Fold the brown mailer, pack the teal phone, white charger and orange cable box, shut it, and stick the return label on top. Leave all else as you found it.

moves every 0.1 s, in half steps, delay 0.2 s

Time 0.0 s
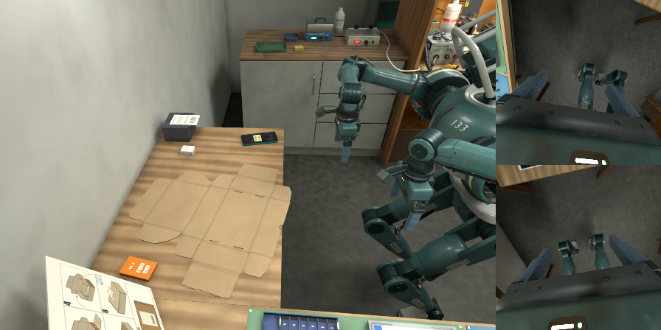C541 R578675469501600500503500600110e598633541 L600666393500600499502501600110e651601339

hold
R500496500 L500496500
R500486500e500486500 L500486500e500486500
R500474500e500472500 L500474500e500472500
R500460500e500462500 L500462500e500462500
R500452500e500456500 L500452500e503458501
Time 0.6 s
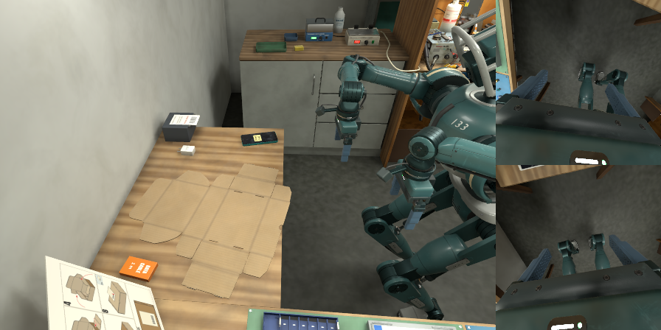C541 R578672469501600500503500600110e598630540 L600663393499600500502500600110e652598339

R500452500e499456498 L500450500e503458501
R500458500e500460500 L500458500e500460500
R500460500e500460500 L500462500e500460500
R500460500e500460500 L500460500e500460500
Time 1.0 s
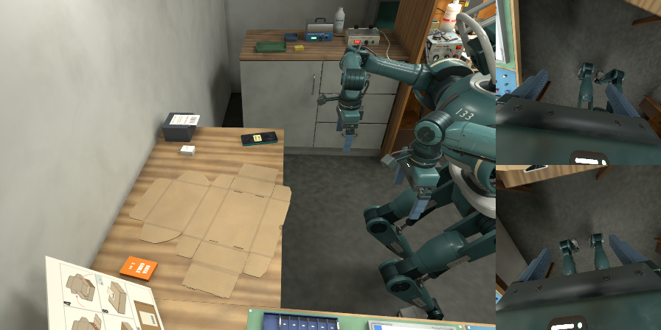C541 R578662469501600500503500600110e598620540 L600653393499600499502501600110e652589339

R500458500e500460500 L500458500e500460500
R500462500e500462500 L500462500e500460500
R500464500e500462500 L500464500e500460500
R500462500e500460500 L500460500e500460500
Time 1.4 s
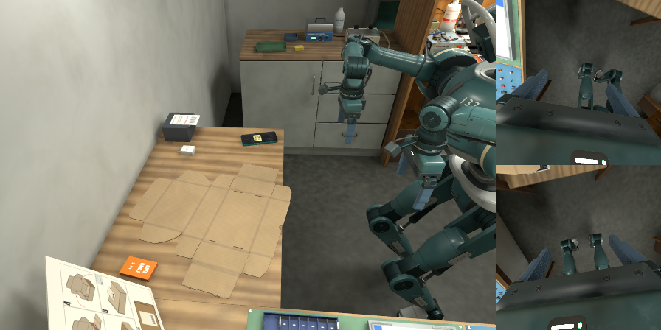C541 R578653469501600500503500600110e598612540 L600644393499600500502500600110e652581339

R500458500e500458500 L500458500e500460500
R500460500e500460500 L500460500e500460500
R500462500e500462500 L500462500e500462500
R500464500e500462500 L500464500e499462498
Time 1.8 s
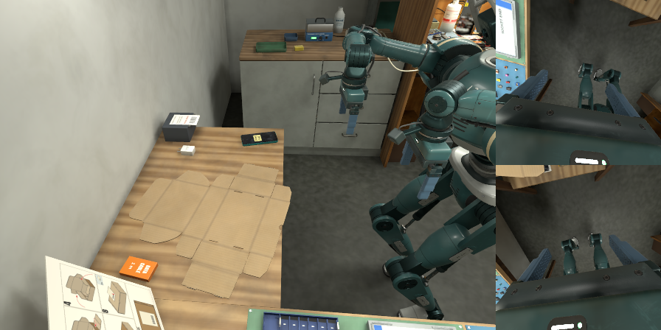C541 R578645469501600500503500600110e598605540 L600636393499600499502501600110e652574339

R500472500e499466503 L500474500e497462497
R500486500e499480503 L500486500e497476499
hold
hold
